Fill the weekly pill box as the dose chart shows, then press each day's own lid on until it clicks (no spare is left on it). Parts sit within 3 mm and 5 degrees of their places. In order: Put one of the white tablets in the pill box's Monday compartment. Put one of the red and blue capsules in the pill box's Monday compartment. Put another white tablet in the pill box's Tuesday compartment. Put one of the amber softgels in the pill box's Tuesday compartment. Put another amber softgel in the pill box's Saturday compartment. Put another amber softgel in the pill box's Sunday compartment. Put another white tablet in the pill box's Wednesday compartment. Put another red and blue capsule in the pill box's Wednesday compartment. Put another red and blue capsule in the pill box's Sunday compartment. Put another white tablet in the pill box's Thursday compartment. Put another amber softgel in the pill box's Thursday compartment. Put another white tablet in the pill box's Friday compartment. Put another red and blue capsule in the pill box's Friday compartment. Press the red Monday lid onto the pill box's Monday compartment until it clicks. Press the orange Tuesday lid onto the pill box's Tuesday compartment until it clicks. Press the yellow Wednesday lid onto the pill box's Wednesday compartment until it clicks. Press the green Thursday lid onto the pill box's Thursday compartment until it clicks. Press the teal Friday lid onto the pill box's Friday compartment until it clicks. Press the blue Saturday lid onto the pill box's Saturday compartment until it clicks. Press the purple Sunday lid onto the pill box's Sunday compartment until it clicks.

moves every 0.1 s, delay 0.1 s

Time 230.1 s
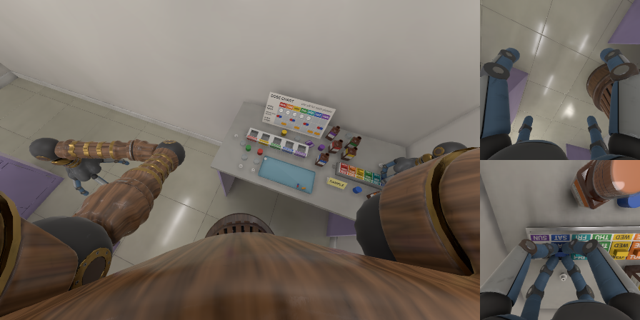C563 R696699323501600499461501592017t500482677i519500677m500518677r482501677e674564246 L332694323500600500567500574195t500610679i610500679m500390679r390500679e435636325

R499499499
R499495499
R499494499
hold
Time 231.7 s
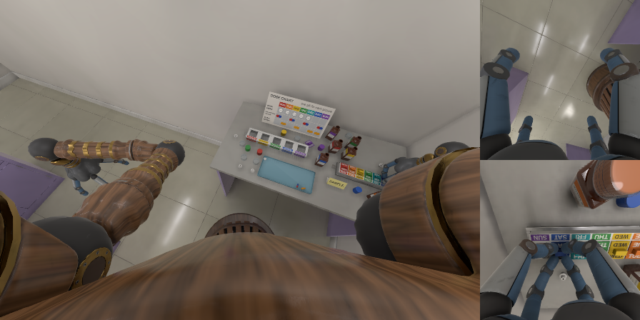C563 R695699322500600500461500592018t500481678i518499677m499519677r482502678e672563244 L331693322500600500567500574195t500610679i610500679m500390679r390500679e434636324

Rt500498500i502500500m500502500r498500500
Rt500497500i503501500m500503500r498500500
Rr497500500
Rm500501500
R499498499t500499500i501500500m500501500r497500500
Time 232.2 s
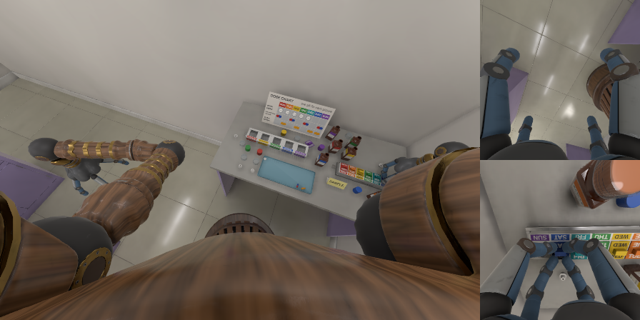C563 R695699322500600500461500592024t500478678i522499677m498522677r479502678e672563244 L331693322500600500567500574195t500610679i610500679m500390679r390500679e434636324

R497491501500499500500
R492484504500498500500t500498500i501500500m501501500r498499500
R481479511500494500500i502501501m501502501e500483509 Le501501500
R470477518500490500500t500498500i503501501m501503501r498499500e500480515
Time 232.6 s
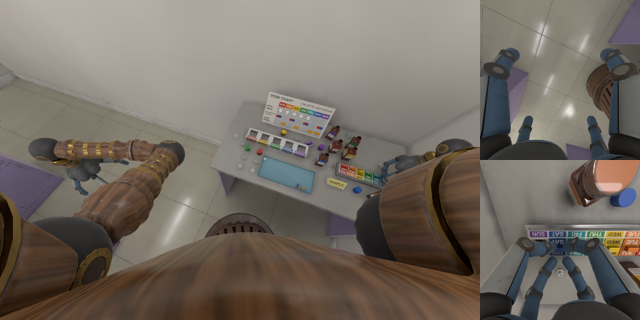C563 R692695324500600500458500591026t500476678i522499677m499522677r476501678e672561244 L331693322500600500567500574195t500610679i610500679m500390679r390500679e433636324

R464477524500488500500m501503501
R461479526500487500500t500499501i502500501m501502501r499499501
R461479526500487500500r499499501
R461480526500487501500e499488524
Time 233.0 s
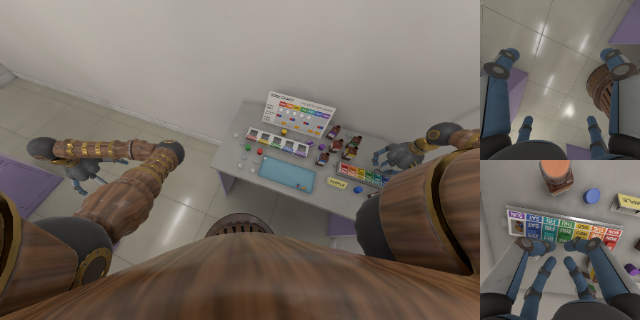C563 R677684335501600500442500582031t500475679i525500678m500525679r475500679e672552250 L331692322500600500567500574195t500610679i610500679m500390679r390500679e434636324

R461481525500486501500e498488527
R460482526500486500500e497490529
R459483527500487500500e496492530
R459484527500487501500
